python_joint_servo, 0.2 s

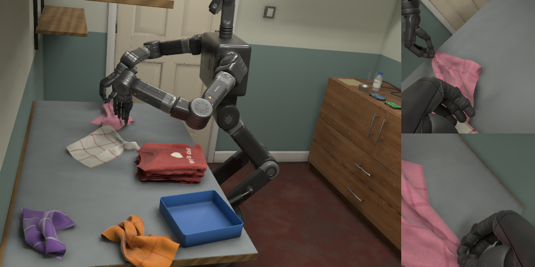R joints 72 36 -79 101 45 -65 50, 533 -84 43, 0 0 -100, 94 34 0, 0, tips 19 48 121, 24 58 125, 6 51 125, -13 50 122, -27 53 109. L joints 55 47 -40 86 97 -92 -64, 474 252 85, 0 0 -100, 5 100 0, 29, tips 15 -25 124, 21 -69 125, 4 -70 125, -12 -71 121, -27 -73 109. Torso joints 274. Base. Camera 636 1921 784, -26 -88 -40, -96 23 13
right.servo_j([1.258, 0.620, -1.383, 1.767, 0.792, -1.143, 0.872])
right.gripper.move(0.000)
right.move_thumb(0.019, 0.048, 0.121)
right.move_index(0.024, 0.058, 0.125)
right.move_middle(0.006, 0.051, 0.125)
right.move_ring(-0.013, 0.050, 0.122)
right.move_little(-0.027, 0.053, 0.109)
left.servo_j([0.962, 0.826, -0.691, 1.505, 1.691, -1.598, -1.111])
left.gripper.move(0.029)
left.move_thumb(0.015, -0.025, 0.124)
left.move_index(0.021, -0.069, 0.125)
left.move_middle(0.004, -0.070, 0.125)
left.move_ring(-0.012, -0.071, 0.121)
left.move_little(-0.027, -0.073, 0.109)
torso.move(0.274)
base.move(0.000, 0.000, 0.000)

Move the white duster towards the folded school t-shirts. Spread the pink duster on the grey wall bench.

right.servo_j([1.258, 0.621, -1.382, 1.768, 0.793, -1.143, 0.872])
right.move_thumb(0.020, 0.075, 0.104)
right.move_index(0.020, 0.040, 0.116)
right.move_middle(0.005, 0.041, 0.120)
right.move_ring(-0.013, 0.051, 0.122)
left.servo_j([0.993, 0.755, -0.750, 1.540, 1.681, -1.591, -1.075])
left.gripper.move(0.030)
left.move_thumb(0.015, -0.024, 0.124)
left.move_index(0.021, -0.070, 0.125)
left.move_middle(0.004, -0.070, 0.126)
